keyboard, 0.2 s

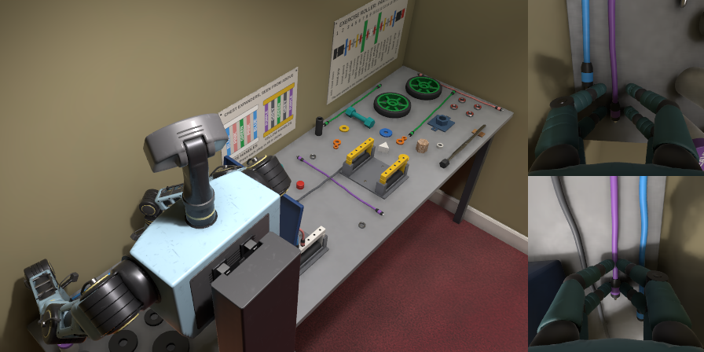R -373 1432 1167, -3 100 -3, -66 0 75, 1, tips 18 -9 132, 19 8 132, -19 11 130, -19 -13 130. L -628 1428 899, 4 100 4, 77 0 -64, 24, tips 19 20 131, 19 -20 131, -19 -20 131, -19 20 131. Base. Camera 1447, 0 68 73, 100 0 0

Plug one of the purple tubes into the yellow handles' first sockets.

R> x1 L> f4
